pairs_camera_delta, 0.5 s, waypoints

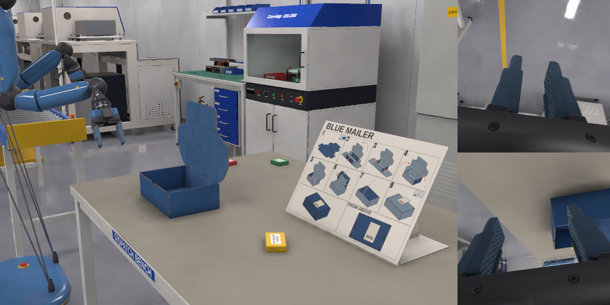R -420 -37 1770, 31 91 -29, 86 -14 49, 72. L -663 -259 2292, 31 87 38, -48 -20 85, 27. Base. Camera 1342, -1 -97 -24

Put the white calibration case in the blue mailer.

R: position x=+1 y=+1 z=-2 rotation rx=+0.2 ry=+0.0 rz=+0.0 | L: position x=+1 y=+0 z=-2 rotation rx=+0.2 ry=+0.0 rz=+0.0 | base forward=+16 left=-2 turn_left=+0.0
